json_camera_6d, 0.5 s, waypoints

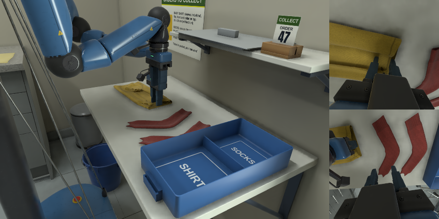R -23 -92 833, -2 90 44, 58 37 -73, 39. L -36 -38 1030, -1 90 44, 56 37 -74, 31. Base. Camera 1257, 1 -90 -44
{"right": {"position": [-0.023, -0.092, 0.833], "rotation": [0.818, -0.241, 0.523, 0.575, 0.371, -0.729], "gripper": 0.039}, "left": {"position": [-0.036, -0.038, 1.030], "rotation": [0.829, -0.240, 0.506, 0.560, 0.370, -0.742], "gripper": 0.031}, "base": [0.000, 0.000, 0.000]}

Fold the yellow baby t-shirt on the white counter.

{"right": {"position": [-0.023, -0.092, 0.833], "rotation": [0.823, -0.238, 0.516, 0.568, 0.371, -0.735], "gripper": 0.039}, "left": {"position": [-0.036, -0.032, 1.033], "rotation": [0.831, -0.233, 0.506, 0.557, 0.379, -0.739], "gripper": 0.031}, "base": [0.000, 0.000, 0.000]}
